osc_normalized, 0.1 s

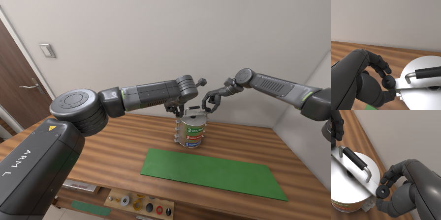R 633 -247 218, -14 20 -97, 85 53 -1, 31, tips 15 24 124, 24 70 125, 6 70 125, -10 40 66, -22 39 59. L 592 -74 219, 12 -21 -97, -85 -53 1, 31, tips 15 -24 124, 24 -70 125, 7 -70 125, -10 -40 65, -21 -39 59. Base. Head -1 29. Camera 119 -4 551, 84 -1 -55, -1 -100 0

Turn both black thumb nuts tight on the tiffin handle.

[0.001, 0.001, 0.005, 0.007, -0.008, 0.088, 0.36, 0.000, 0.000, 0.000, 0.000, 0.000, 0.000, 0.000, 0.000, 0.000, 0.000, 0.000, 0.000, 0.000, 0.000, 0.000, 0.001, -0.001, -0.003, 0.000, -0.001, 0.098, 0.35, 0.000, 0.000, 0.000, 0.000, 0.000, 0.000, 0.000, 0.000, 0.000, 0.000, 0.000, 0.000, 0.000, 0.000, 0.000, 0.000, 0.000, 0.000, 0.000, 0.000]
